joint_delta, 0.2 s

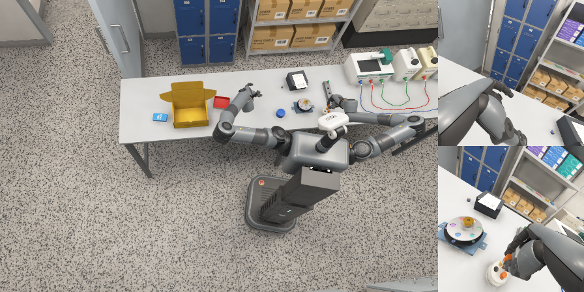R joints 98 81 -126 130 27 -34 98, 530 -164 1009, 1 10 -100, 99 17 2, 0, tips 16 34 123, 24 56 124, 6 45 64, -13 42 57. L joints 77 125 -97 132 -137 18 -46, 490 344 1099, 55 -59 -59, -67 -74 11, 53, tips 17 1 123, 28 -93 125, 6 -44 75, -13 -40 67. Torso joints 738. Base. Camera -555 450 2639, 38 3 -93, 17 -98 3

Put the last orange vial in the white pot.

R473486510485491502508500t505518494i499482492m500500500r500499501 L500500501500501500499499t500500500i500500500m500500499r500500500 B500500500
